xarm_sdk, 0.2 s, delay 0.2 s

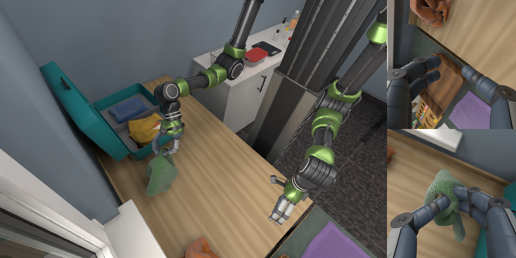R 620 -98 271, 58 13 -80, 45 -88 18, 4, tips 0 -9 141, 12 10 144, -12 13 145. L 421 327 215, 58 13 -80, -75 -30 -59, 30, tips 0 24 145, 12 -23 147, -12 -23 146. Base. Camera 802 310 942, -41 -49 -77, -79 61 3
right.set_servo_cartesian([620.4, -97.5, 270.8, 167.4, -34.9, 34.3])
right.set_gripper_position(25)
right.move_thumb(0.0, -9.1, 140.9)
right.move_index(11.5, 10.3, 144.2)
right.move_middle(-11.5, 13.1, 145.2)
left.set_servo_cartesian([420.5, 327.1, 215.1, -143.6, -4.4, -71.3])
left.set_gripper_position(201)
left.move_thumb(0.0, 23.7, 145.4)
left.move_index(11.5, -23.1, 146.7)
left.move_middle(-11.5, -23.2, 146.3)
base.move(0.0, 0.0, 0.0)

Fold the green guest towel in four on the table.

right.set_servo_cartesian([620.3, -97.6, 273.9, 167.4, -34.9, 34.3])
right.set_gripper_position(0)
right.move_thumb(0.0, 12.5, 127.9)
right.move_index(11.5, -8.2, 134.3)
right.move_middle(-11.5, -9.1, 134.3)
left.set_servo_cartesian([420.1, 326.6, 218.4, -143.6, -4.3, -71.3])
left.move_thumb(0.0, 23.9, 145.6)
left.move_middle(-11.5, -23.3, 146.3)
base.move(0.0, 0.1, 0.0)
